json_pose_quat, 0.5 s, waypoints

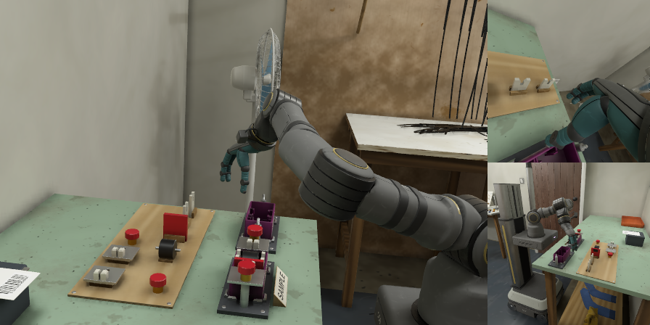R 475 -288 108, 11 9 -99, 59 -81 -1, 69, tips 13 -2 105, 18 80 105, 3 80 105. Base. Camera 386 771 485, 6 -95 -30, -99 -8 6
{"arm": {"position": [0.475, -0.288, 0.108], "rotation": [0.025, -0.949, -0.308, -0.064], "gripper": 0.069, "thumb": [0.013, -0.002, 0.105], "index": [0.018, 0.080, 0.105], "middle": [0.003, 0.080, 0.105]}, "base": [0.000, 0.000, 0.000]}

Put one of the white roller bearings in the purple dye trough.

{"arm": {"position": [0.521, -0.311, 0.105], "rotation": [0.006, -0.964, -0.027, -0.266], "gripper": 0.070, "middle": [0.003, 0.079, 0.105]}}
